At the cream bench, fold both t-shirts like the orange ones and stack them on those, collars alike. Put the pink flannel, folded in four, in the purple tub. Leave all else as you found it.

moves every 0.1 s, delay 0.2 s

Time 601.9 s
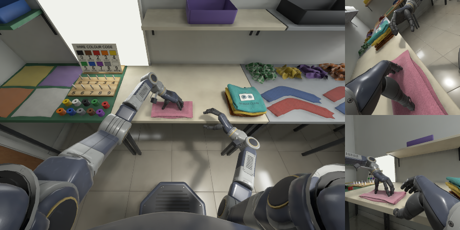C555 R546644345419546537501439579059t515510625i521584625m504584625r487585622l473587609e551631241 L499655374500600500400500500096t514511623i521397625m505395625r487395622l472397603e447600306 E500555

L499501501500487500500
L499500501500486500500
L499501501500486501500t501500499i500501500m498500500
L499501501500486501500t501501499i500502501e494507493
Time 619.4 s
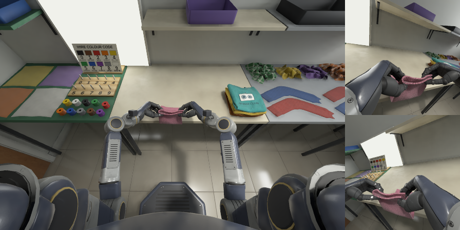C555 R510630347418557508501487599002t514537624i520554625m504554625r488548622l472550610e554631243 L486630347582557506499513401002t515461624i522445625m504444625r488449622l473447609e447631244 E500555

R500504512486500500500 L499504513487500501500
R500504512486500500500 L499504513487500500500
R500505512487500500500 L499505513486500500500
R500505512487500500500 L499505512486500500500
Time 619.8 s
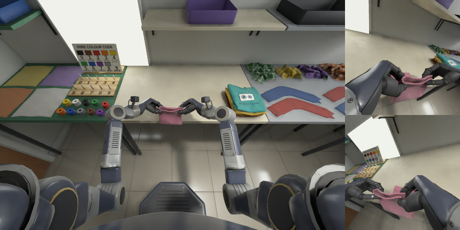C555 R510632352418557495501509600002t514537624i520554625m504554625r488548622l472550610e558630255 L486632353582557494499491400002t514461624i522445625m504444625r488449622l473447609e444630257 E500555

R499506512486500500500 L500506512486500500500
R499506512486500500500 L500507512486500501500
R499507511486500500500t504522491 L499507512487500501500
R500508511487500500500 L499507512487500500500
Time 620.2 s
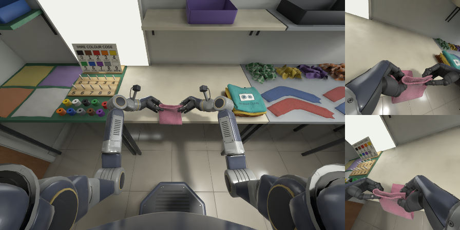C555 R509635357418554484501530596002t514537624i520554625m504554625r488548622l472550610e562626267 L485635358582554482499470405001t514461623i522445625m504444625r488449622l473447609e442627268 E500555

R500509512487500499500 L499509512486499500500
R500510512486500499500 L499510513486499500500
R500511512486500500500 L500511512487500500500
R500511511487500500500 L500511512487500501500
